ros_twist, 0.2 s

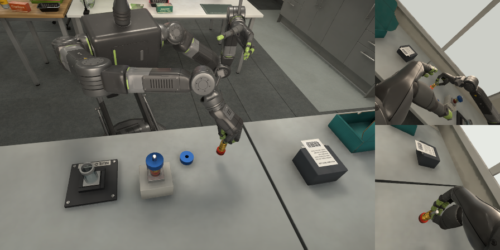R 645 129 129, 0 0 -100, 84 54 -1, 3, tips 15 37 124, 24 56 126, 6 54 125, -10 40 60, -21 39 55. L 410 296 313, 36 -92 -16, -92 -38 8, 96, tips 15 12 123, 21 -106 124, 4 -106 125, -13 -107 122, -28 -104 102. Camera 961 -248 668, -57 39 -72, 50 86 7

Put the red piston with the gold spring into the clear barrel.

right_twist: {linear: {x: 0.001, y: 0.002, z: -0.001}, angular: {x: 0.00, y: 0.00, z: 0.00}}
right_gripper: {position: 0.000}
right_thumb: {thumb_x: 0.000, thumb_y: 0.000, thumb_z: 0.000}
right_index: {index_x: 0.000, index_y: 0.000, index_z: 0.000}
right_middle: {middle_x: 0.000, middle_y: 0.000, middle_z: 0.000}
right_ring: {ring_x: 0.000, ring_y: 0.000, ring_z: 0.000}
right_little: {little_x: 0.001, little_y: 0.005, little_z: -0.007}
left_twist: {linear: {x: 0.001, y: 0.002, z: -0.001}, angular: {x: 0.00, y: 0.00, z: 0.00}}
left_gripper: {position: 0.096}
left_thumb: {thumb_x: 0.000, thumb_y: 0.000, thumb_z: 0.000}
left_index: {index_x: 0.000, index_y: 0.000, index_z: 0.000}
left_middle: {middle_x: 0.000, middle_y: 0.000, middle_z: 0.000}
left_ring: {ring_x: 0.000, ring_y: 0.000, ring_z: 0.000}
left_little: {little_x: 0.000, little_y: 0.000, little_z: 0.000}
